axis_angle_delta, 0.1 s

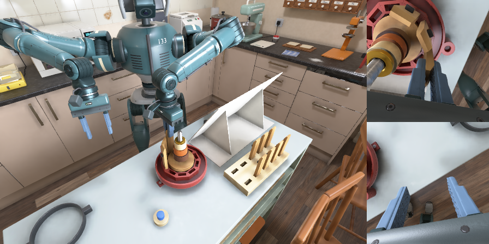R 484 -198 203, 30 6 -95, 18 -98 0, 55. L 480 33 158, -1 0 -100, -87 -50 1, 9. Base. Camera 996 3 617, -77 13 -63, 18 98 -2

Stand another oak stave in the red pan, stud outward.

right position: 0.0 0.0 0.0
left position: 0.0 0.0 -1.3; gripper: 0.0
base: 0.0 0.0 0.0
